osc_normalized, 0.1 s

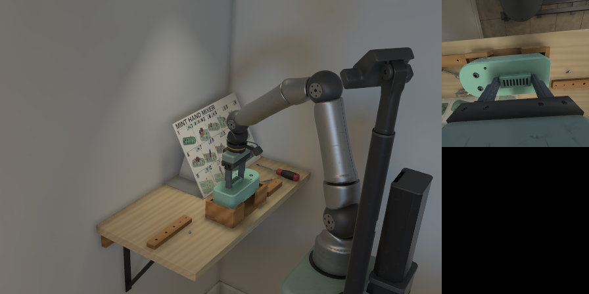R 471 -94 131, 0 0 -100, 0 100 0, 70. Base. Camera -376 1331 1080, 48 -75 -44, -83 -55 4

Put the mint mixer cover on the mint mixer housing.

[0.000, 0.000, 0.000, 0.000, 0.000, 0.000, -0.46, 0.000, 0.000, 0.000]
